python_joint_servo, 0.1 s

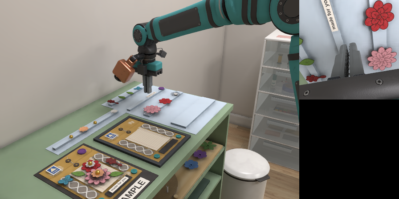R joints 24 14 96 0 71 -103, 719 -293 50, 0 1 -100, -98 19 0, 4. Camera 290 671 494, 36 -83 -42, -92 -39 -2
arm.servo_j([0.421, 0.241, 1.668, 0.008, 1.235, -1.802])
arm.gripper.move(0.004)

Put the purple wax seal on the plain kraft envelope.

arm.servo_j([0.509, 0.291, 1.602, 0.002, 1.249, -1.888])
arm.gripper.move(0.007)
